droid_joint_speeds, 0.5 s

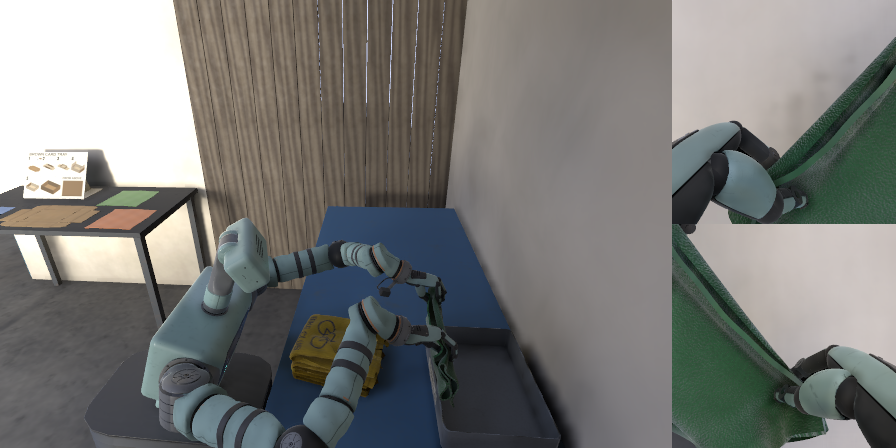R joints 108 56 -55 102 74 -98 93, 685 -99 205, 43 0 -90, 90 7 42, 0, tips 16 54 99, 18 69 107, 3 61 106. L joints 106 50 -49 94 71 -99 86, 707 89 215, 43 0 -90, -90 8 -43, 2, tips 13 -28 105, 18 -42 105, 2 -43 107. Torso joints 85. Base. Camera 523 -778 848, -9 90 -42, 100 9 -2

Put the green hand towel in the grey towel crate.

[-0.03, -0.19, -0.05, -0.48, -0.43, 0.47, -0.34, 1.00, 0.000, 0.000, 0.000, 0.000, 0.000, 0.000, 0.002, -0.003, 0.001, -0.01, -0.19, -0.04, -0.51, -0.43, 0.52, -0.36, 1.00, 0.000, 0.000, 0.000, 0.000, 0.000, 0.000, 0.000, 0.000, 0.000, 0.003, 0.000, 0.000, 0.000]
